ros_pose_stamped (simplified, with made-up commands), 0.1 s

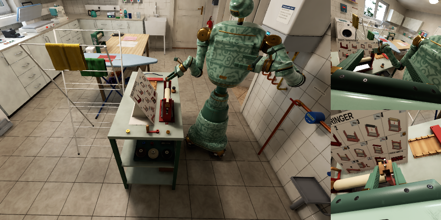R 404 -369 237, 35 -67 -65, -88 -47 1, 32. L 438 103 494, -21 -98 -7, -97 20 9, 110. Base. Camera 1402 141 834, -68 -36 -64, -49 87 2
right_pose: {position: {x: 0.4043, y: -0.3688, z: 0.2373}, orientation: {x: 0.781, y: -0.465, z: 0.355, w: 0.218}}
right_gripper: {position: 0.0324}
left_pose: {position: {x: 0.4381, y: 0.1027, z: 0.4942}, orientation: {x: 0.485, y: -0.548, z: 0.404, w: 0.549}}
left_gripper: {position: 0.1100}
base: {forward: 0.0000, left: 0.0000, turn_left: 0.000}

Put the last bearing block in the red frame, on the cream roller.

right_pose: {position: {x: 0.4037, y: -0.3684, z: 0.2079}, orientation: {x: 0.782, y: -0.465, z: 0.355, w: 0.218}}
right_gripper: {position: 0.0227}
left_pose: {position: {x: 0.4380, y: 0.1023, z: 0.4943}, orientation: {x: 0.485, y: -0.548, z: 0.404, w: 0.549}}
base: {forward: -0.0001, left: -0.0002, turn_left: 0.000}
